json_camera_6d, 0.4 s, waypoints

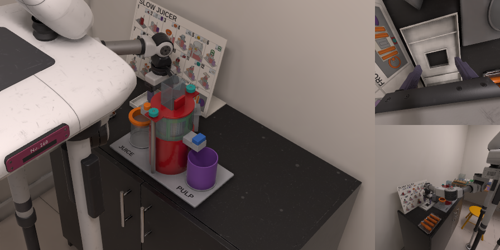R -97 -95 1951, -5 75 66, -67 46 -58, 82. Base. Camera 1267, 5 -75 -66
{"arm": {"position": [-0.097, -0.095, 1.951], "rotation": [0.740, 0.471, -0.480, -0.670, 0.461, -0.581], "gripper": 0.082}, "base": [0.000, 0.000, 0.000]}

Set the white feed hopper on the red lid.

{"arm": {"position": [-0.099, -0.070, 1.973], "rotation": [0.740, 0.472, -0.479, -0.670, 0.461, -0.581], "gripper": 0.082}, "base": [0.000, 0.000, 0.000]}
